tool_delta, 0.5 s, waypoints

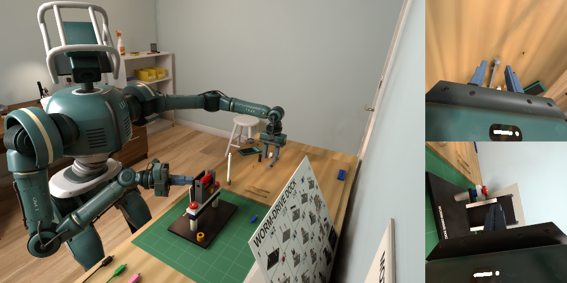R -66 502 748, 100 1 0, 1 -100 -1, 0. L 282 565 1051, 0 100 0, -85 0 53, 40. Base. Camera 637, 1 42 91, 100 -3 0

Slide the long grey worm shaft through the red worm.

R500500500500500500505 L502503546499500498500 B500500500
